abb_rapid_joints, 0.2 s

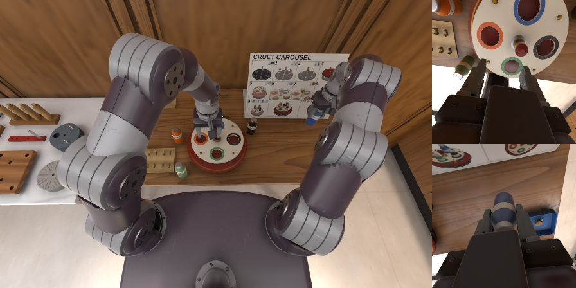R joints 27 52 19 61 0 47 -28, 519 -428 143, 2 -1 -100, 0 -100 1, 41. L joints -26 21 32 96 0 31 25, 401 24 186, 0 0 -100, -1 -100 0, 62. Torso joints 783. Base. Head 0 62. Camera 6 -3 840, 47 0 -88, 0 -100 0
T_ROB_R: MoveAbsJ [27.5,52.1,19.1,60.6,0.1,46.9,-27.5], vmax, fine, tool0;
T_ROB_R: g_MoveTo 41.3;
T_ROB_L: MoveAbsJ [-25.6,21.3,31.5,95.6,0.5,31.5,24.6], vmax, fine, tool0;
T_ROB_L: g_MoveTo 61.8;
Set_torso [783.1];
Set_base [0.0,0.0,0.0];
Set_head [-0.1,62.0];

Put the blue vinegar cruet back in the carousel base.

T_ROB_R: MoveAbsJ [22.2,45.4,22.2,67.4,0.2,44.3,-22.4], vmax, fine, tool0;
T_ROB_R: g_MoveTo 35.3;
T_ROB_L: MoveAbsJ [-22.4,17.0,35.7,102.8,0.2,25.0,21.7], vmax, fine, tool0;
Set_base [0.0,-0.1,0.0];
